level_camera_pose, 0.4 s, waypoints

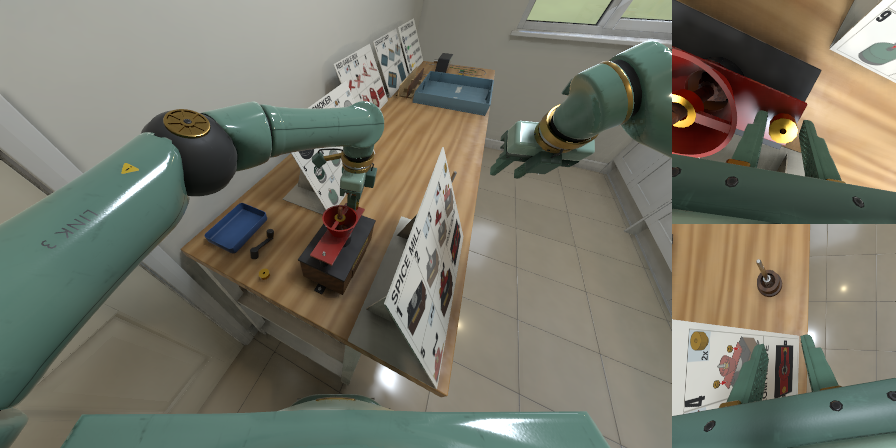R 360 283 390, 12 88 46, 97 -1 -23, 36. L 46 410 419, 0 100 1, 28 -1 96, 35. Base. Head 0 49. Camera 1408, 0 76 65, 100 0 0
R590571348512588546597499477036 L511603355500600501528499596035 B500500500 E500500

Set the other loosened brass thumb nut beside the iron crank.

L512603355500600501584500554035 E501500
